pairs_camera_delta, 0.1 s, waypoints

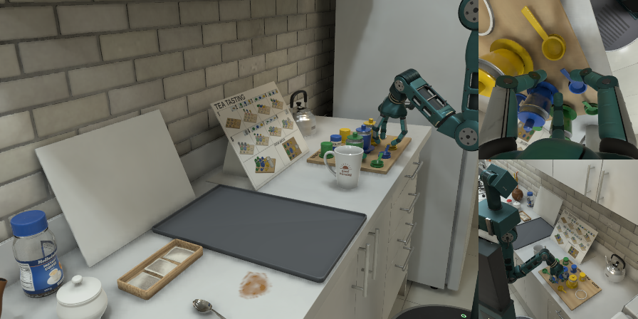R 525 -74 1531, -9 90 43, -7 42 -90, 45, tips 0 -31 152, 27 15 152, -27 16 153. Base. Camera 539, -5 -94 -34

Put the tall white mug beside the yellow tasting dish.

position x=-13 y=-50 z=-23 grip=+41 thumb thumb_x=+0 thumb_y=-23 thumb_z=+0 index index_x=+20 index_y=+11 index_z=+0 middle middle_x=-19 middle_y=+11 middle_z=+0 | base forward=+0 left=+0 turn_left=+0.0
